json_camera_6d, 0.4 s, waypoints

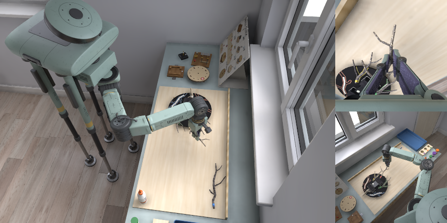R 155 126 1463, 5 61 79, -77 53 -37, 8. Base. Camera 1338, -5 -61 -79
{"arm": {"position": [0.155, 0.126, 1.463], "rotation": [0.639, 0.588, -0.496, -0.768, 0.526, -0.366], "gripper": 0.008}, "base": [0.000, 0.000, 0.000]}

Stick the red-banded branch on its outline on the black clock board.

{"arm": {"position": [0.213, 0.014, 1.549], "rotation": [0.747, 0.505, -0.432, -0.663, 0.610, -0.434], "gripper": 0.000}, "base": [0.000, 0.000, 0.000]}
